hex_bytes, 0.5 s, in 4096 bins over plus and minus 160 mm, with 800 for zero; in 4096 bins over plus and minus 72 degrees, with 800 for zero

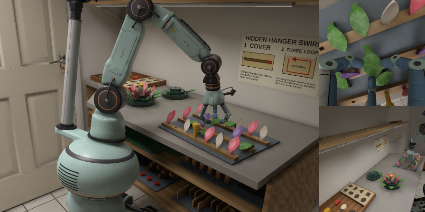R 246 441 1116, 15 99 5, -21 8 -98, 39, tips 0 -27 132, 24 14 133, -24 14 132. Base. Camera 499, 1 32 95, 100 -2 0

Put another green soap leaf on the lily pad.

76E6036237E780F7A9D48800800800800800800800800800800800800
